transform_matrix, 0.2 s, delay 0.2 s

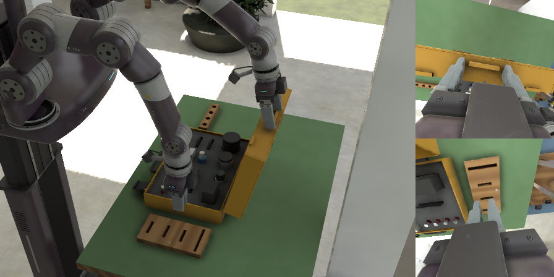R 434 -171 148, 0 0 -100, 0 -100 0, 16. L 627 74 303, 21 -1 -98, -4 -100 0, 76. Base. Camera 773 -1083 1177, -21 74 -64, 96 28 0
right matrix: 1.000 0.004 0.002 0.434 0.004 -1.000 0.000 -0.171 0.002 0.000 -1.000 0.148; gripper: 0.016
left matrix: 0.976 -0.042 0.212 0.627 -0.041 -0.999 -0.005 0.074 0.212 -0.004 -0.977 0.303; gripper: 0.076
base: 0.000 0.000 0.000

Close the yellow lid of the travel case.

right matrix: 1.000 0.004 0.003 0.433 0.004 -1.000 0.000 -0.171 0.003 0.000 -1.000 0.148
left matrix: 0.977 -0.042 0.210 0.627 -0.041 -0.999 -0.006 0.075 0.211 -0.003 -0.978 0.303; gripper: 0.058
